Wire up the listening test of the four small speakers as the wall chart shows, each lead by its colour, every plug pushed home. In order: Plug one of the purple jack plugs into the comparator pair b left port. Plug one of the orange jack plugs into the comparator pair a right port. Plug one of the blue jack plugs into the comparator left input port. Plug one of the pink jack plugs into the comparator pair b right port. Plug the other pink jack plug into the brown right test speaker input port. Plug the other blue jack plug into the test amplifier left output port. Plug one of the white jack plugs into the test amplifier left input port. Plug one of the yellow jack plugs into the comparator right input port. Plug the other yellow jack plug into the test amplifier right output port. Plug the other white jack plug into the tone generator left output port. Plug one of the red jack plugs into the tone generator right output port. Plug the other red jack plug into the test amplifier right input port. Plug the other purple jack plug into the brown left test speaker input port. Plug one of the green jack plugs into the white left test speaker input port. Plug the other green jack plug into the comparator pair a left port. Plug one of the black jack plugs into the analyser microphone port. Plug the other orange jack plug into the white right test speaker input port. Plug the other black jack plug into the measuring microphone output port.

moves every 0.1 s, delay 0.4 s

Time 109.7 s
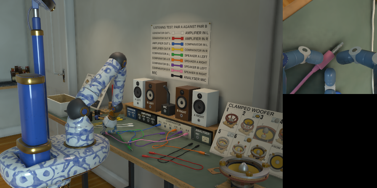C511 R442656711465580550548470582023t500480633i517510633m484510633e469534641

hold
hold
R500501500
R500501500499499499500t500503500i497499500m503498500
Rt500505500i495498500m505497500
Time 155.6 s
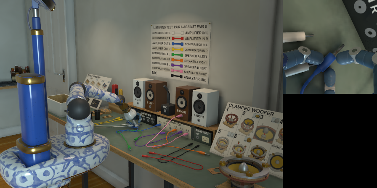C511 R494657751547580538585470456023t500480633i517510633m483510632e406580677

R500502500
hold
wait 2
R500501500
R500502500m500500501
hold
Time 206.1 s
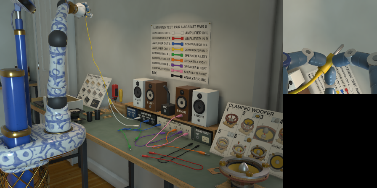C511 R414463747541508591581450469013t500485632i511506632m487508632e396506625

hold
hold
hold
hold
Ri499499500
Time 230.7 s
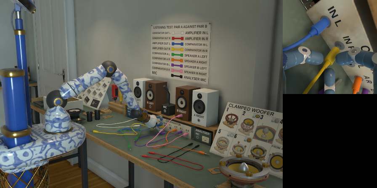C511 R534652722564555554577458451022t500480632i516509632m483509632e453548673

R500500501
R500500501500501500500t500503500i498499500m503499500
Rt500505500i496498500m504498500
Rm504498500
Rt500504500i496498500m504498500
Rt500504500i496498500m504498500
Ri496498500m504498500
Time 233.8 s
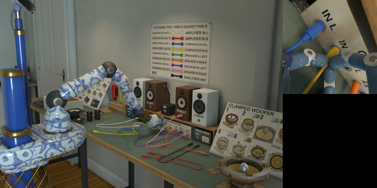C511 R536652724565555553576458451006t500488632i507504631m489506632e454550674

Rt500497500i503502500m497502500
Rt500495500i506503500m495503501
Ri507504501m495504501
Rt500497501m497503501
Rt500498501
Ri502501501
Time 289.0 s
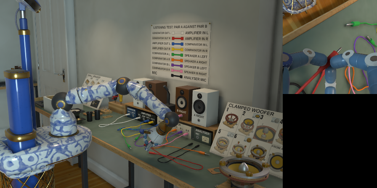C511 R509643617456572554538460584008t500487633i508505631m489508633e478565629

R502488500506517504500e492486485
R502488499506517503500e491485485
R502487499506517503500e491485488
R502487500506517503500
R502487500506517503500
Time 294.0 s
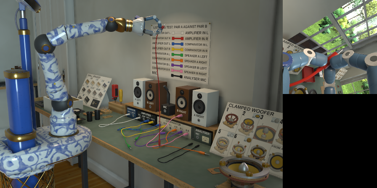C511 R526489625599508512514450414008t500487633i508505630m488507633e390511595

R499484501
R500492500
hold
hold
Ri500500501m504496497
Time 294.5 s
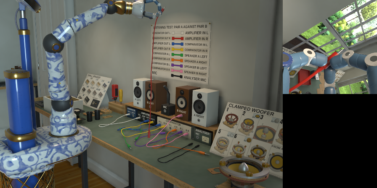C511 R526470627599508513515450415008t500487633i508505630m488507633e399510598

hold
hold
hold
hold
hold
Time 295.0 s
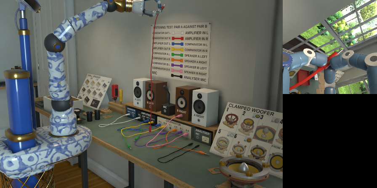C511 R525468627599507513514450414008t500487633i508505630m488507633e400510598

hold
hold
R500499500500499501500
hold
R500500500500500500500
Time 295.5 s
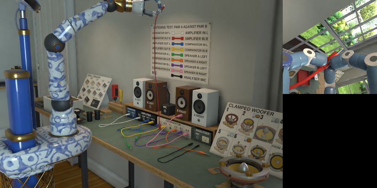C511 R526468627599507512514450414008t500487633i508505631m488507633e400510598

hold
hold
hold
hold
hold
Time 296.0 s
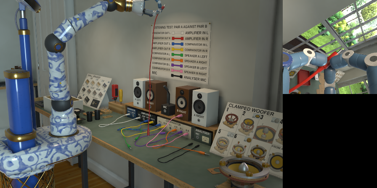C511 R526468627599508513515450415008t500487633i508505631m488507633e400510598

hold
hold
hold
hold
hold
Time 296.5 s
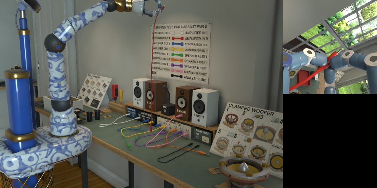C511 R525468627599507513515450415008t500487633i508505631m488507633e400510598

Ri501499501
hold
hold
hold
hold
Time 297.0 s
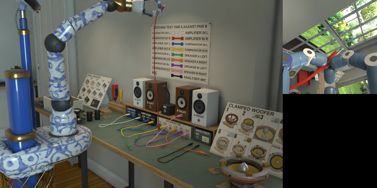C511 R525468627599507513515450415008t500487633i508505631m488507633e400510598

hold
hold
hold
hold
hold
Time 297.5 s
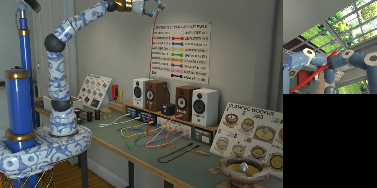C511 R525468627599507513515450415008t500486633i508504631m488507633e400510598

hold
hold
hold
hold
hold
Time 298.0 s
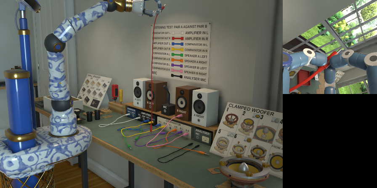C511 R525468627599507513515450415008t500486633i508504631m488507633e400510598

hold
hold
hold
hold
hold
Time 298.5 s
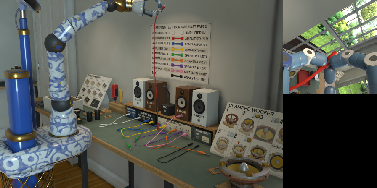C511 R525468627599507513515450415008t500486633i508504631m488507633e400510598

hold
Ri499501500
hold
hold
hold
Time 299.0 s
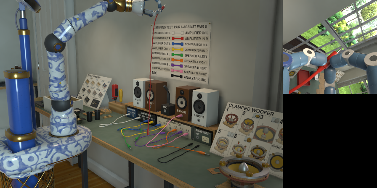C511 R525468627599507513515450415008t500486633i508504631m488507633e400510598

hold
hold
hold
hold
hold
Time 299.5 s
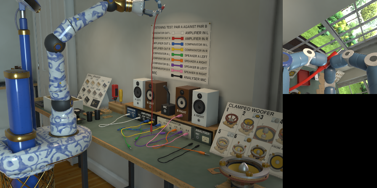C511 R525468627599507513515450415008t500486633i508505631m488507633e400510598

hold
hold
hold
hold
hold
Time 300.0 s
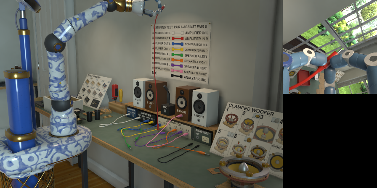C511 R525468627599507513515450415008t500486633i508505631m488507633e400510598

hold
hold
hold
hold
R498500502
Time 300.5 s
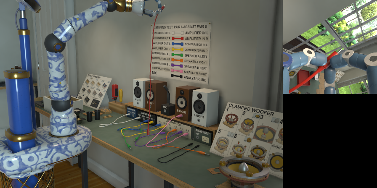C511 R525468627599507513515450415008t500486633i508505631m488507633e400510598

R496500505e499500499
R494499508
R493500510
R490500513
R488499515
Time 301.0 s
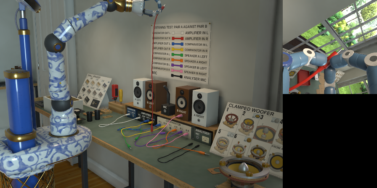C511 R525468628599507513515450415008t500486633i508505631m488507633e400510598

R486499517
R484500520
R481500523
R479500526e490499505
R478500529e492499505
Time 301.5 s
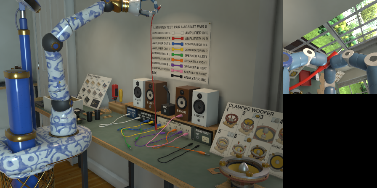C511 R520467634599507513515450415008t500486633i508505631m488507633e396509600

R477500530t500504497i500499499m505496496e492499505
R475500532500499500500t500505497i499499499m505495496e492499505
R474501533500498500500e493499504
R473503533500497500500e494500502
R473503533500496500500
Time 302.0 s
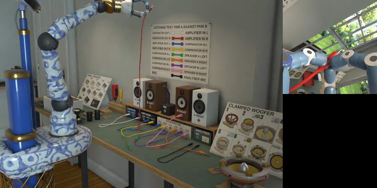C511 R510468647599507513515450415008t500486633i508505631m488507633e390508602

R474504533500494501500
R475506532500493501500
R476507530500492500500
R477507528500491500500
R479509526500490501500
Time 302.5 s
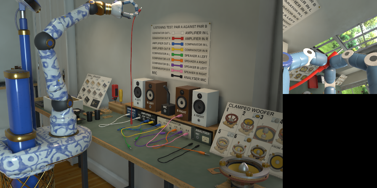C511 R495469665598507517518450415008t500486633i508504630m488507633e386508604

R480510525500488500500e503503488
R482510523500487500500
R483512520500486500500
R485513519500485501500
R486514517500484501500
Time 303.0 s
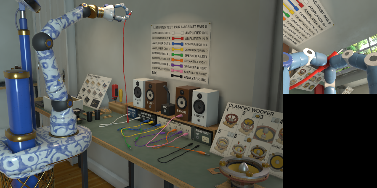C511 R482473681595507532531450419008t500486633i508504630m488507633e384509602

R488515515500483500500
R490515513500482500500
R491515512500482501500
R492515511500483501500
R492514510500485500500i500500501m505494495e531512482
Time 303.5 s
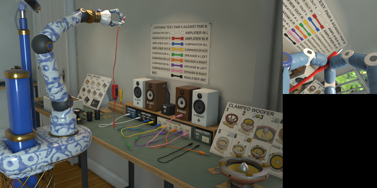C511 R472479693583507555551451430008t500486633i508504630m488507633e386512594

R493512510500486500500e532512484
R494511509499487500500t500504497i501501501m504495496e531511488
R494510508499488500500i501501501e529510490
R495509507500489500500
R496508506500490501500
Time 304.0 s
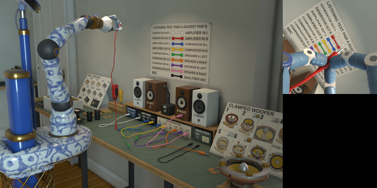C511 R466487701562507578570451448008t500487633i508504630m488507633e398517584

R496507506500492501500
R496506505500493500500
R496505504500494500500
R498504504500495500500
R498503503500496500500
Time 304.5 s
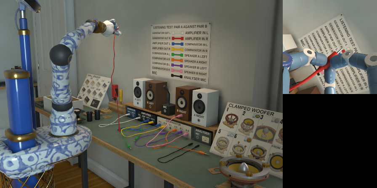C511 R463493705544507589579450465008t500486633i508505631m488507633e413523579

R498503502500497500500
R497504502499498500500
R496507504
R493512508498500501500
R491517512498500501500
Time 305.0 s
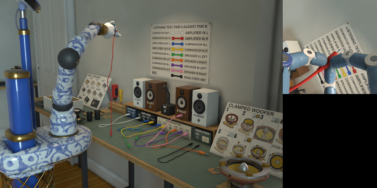C511 R461495708535507594583451473008t500486633i508505631m488507633e421526578

R487523516497500501500
R484528519496499501500
R480533523495499502500
R479537525494499502500e481484517
R478538526494499502500e479483521
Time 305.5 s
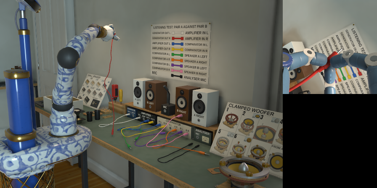C511 R458501711533509594584451476008t500486633i508505631m488507633e419525578

R478538526495499502500e476482525
R479539526495499502500
R481539526494500502500
R486540525494501502500
R491542524495502502500
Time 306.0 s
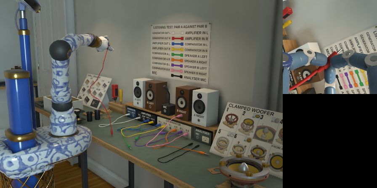C511 R447520724531519593585451481008t500487633i508505631m488507633e408516587

R497543522495503503500m504496497
R502544522494504504500
R508545521494506504500
R511545520495507503500i500499500e495496548
R511540517496506503500t500505497i499499500m505495496e506498540
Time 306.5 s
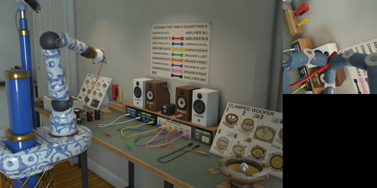C511 R439542738532529590587453485009t500487633i508505631m488507633e391507606

R511534513496505503500e514499531
R509531513496505502500e526499525
R507526513497504502500
R506519510498503502500
R506517507498503502500e567508501
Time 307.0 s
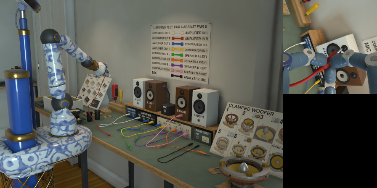C511 R443566749538540583588457480008t500487633i508505631m488507633e386504632

R505522507496503502500t500503497i500500501m504496497e551511510
R507526511496504502500e541514520
R510534516496506502500t500504497
R513543519495507503500i499500500m504495496
R514547520495507504500i499500499m505495496
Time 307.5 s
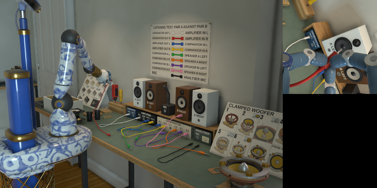C511 R447580754543546578588460475008t500487633i508505631m488507633e412505639

R514546520495508504500t500505497
R514545520495508504500i499499499
R514545520495507504500e522536536
R514545520495507503500e519538535
R515544520495508503500e513539534
